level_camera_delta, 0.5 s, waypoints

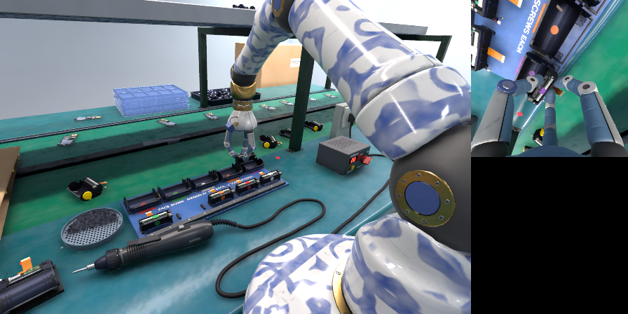R 29 353 729, 1 100 -7, -59 6 81, 17, tips 0 -20 146, 11 9 145, -12 9 145. Base. Camera 399, 1 44 90, 100 -3 0

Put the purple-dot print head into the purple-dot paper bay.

R499508499501500498485t500506497i497496497m502495498 B500500500
